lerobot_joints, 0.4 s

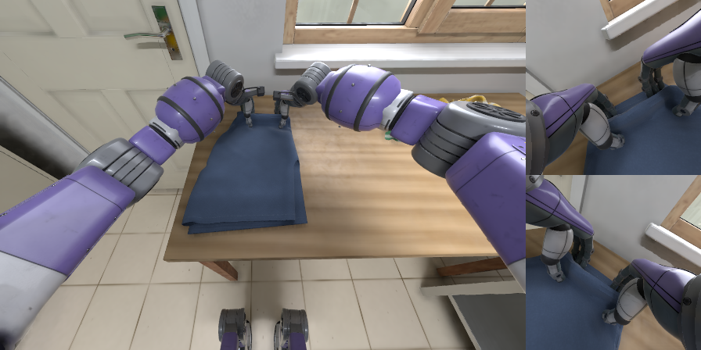R joints 108 24 -84 67 55 -48 47, 708 -61 819, 5 15 -99, 99 14 7, 41, tips 15 19 124, 21 75 125, 4 75 125, -12 76 122. L joints 93 13 -51 62 33 -64 39, 715 43 818, 3 -14 -99, -100 3 -4, 40, tips 15 -19 124, 21 -75 125, 4 -74 126, -12 -75 122. Torso joints 344. Base. Head 0 54. Camera 182 0 1213, 58 0 -81, 0 -100 0
{"right_j1.pos": 107.6, "right_j2.pos": 24.0, "right_j3.pos": -84.2, "right_j4.pos": 66.9, "right_j5.pos": 55.3, "right_j6.pos": -47.8, "right_j7.pos": 47.1, "right_grip.pos": 43, "right_thumb_x.pos": 15.2, "right_thumb_y.pos": 19.2, "right_thumb_z.pos": 124.2, "right_index_x.pos": 21.0, "right_index_y.pos": 75.1, "right_index_z.pos": 125.2, "right_middle_x.pos": 4.2, "right_middle_y.pos": 75.1, "right_middle_z.pos": 125.4, "right_ring_x.pos": -12.3, "right_ring_y.pos": 75.6, "right_ring_z.pos": 121.7, "left_j1.pos": 92.8, "left_j2.pos": 12.5, "left_j3.pos": -51.4, "left_j4.pos": 62.1, "left_j5.pos": 32.8, "left_j6.pos": -64.0, "left_j7.pos": 38.5, "left_grip.pos": 42, "left_thumb_x.pos": 15.4, "left_thumb_y.pos": -19.5, "left_thumb_z.pos": 124.3, "left_index_x.pos": 20.8, "left_index_y.pos": -74.9, "left_index_z.pos": 125.4, "left_middle_x.pos": 4.3, "left_middle_y.pos": -74.5, "left_middle_z.pos": 125.8, "left_ring_x.pos": -12.4, "left_ring_y.pos": -75.2, "left_ring_z.pos": 122.0, "t1.pos": 344.1, "forward.pos": 0.0, "left.pos": 0.0, "turn_left.pos": 0.0, "pan.pos": -0.1, "tilt.pos": 54.4}

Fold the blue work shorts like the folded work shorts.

{"right_j1.pos": 107.8, "right_j2.pos": 24.8, "right_j3.pos": -85.9, "right_j4.pos": 68.4, "right_j5.pos": 55.0, "right_j6.pos": -47.3, "right_j7.pos": 48.8, "right_grip.pos": 3, "right_thumb_x.pos": 17.7, "right_thumb_y.pos": 48.7, "right_thumb_z.pos": 116.8, "right_index_x.pos": 21.0, "right_index_y.pos": 59.1, "right_index_z.pos": 122.0, "right_middle_x.pos": 4.2, "right_middle_y.pos": 66.5, "right_middle_z.pos": 123.1, "right_ring_x.pos": -12.3, "right_ring_y.pos": 70.1, "right_ring_z.pos": 121.7, "left_j1.pos": 91.9, "left_j2.pos": 13.0, "left_j3.pos": -51.5, "left_j4.pos": 63.3, "left_j5.pos": 32.5, "left_j6.pos": -64.3, "left_j7.pos": 39.1, "left_grip.pos": 10, "left_thumb_x.pos": 16.7, "left_thumb_y.pos": -42.0, "left_thumb_z.pos": 119.2, "left_index_x.pos": 20.8, "left_index_y.pos": -61.6, "left_index_z.pos": 122.6, "left_middle_x.pos": 4.3, "left_middle_y.pos": -66.8, "left_middle_z.pos": 123.6, "left_ring_x.pos": -12.4, "left_ring_y.pos": -67.2, "left_ring_z.pos": 122.0, "t1.pos": 344.7, "forward.pos": -0.1, "left.pos": 0.0, "turn_left.pos": 0.0, "pan.pos": -0.1, "tilt.pos": 54.4}
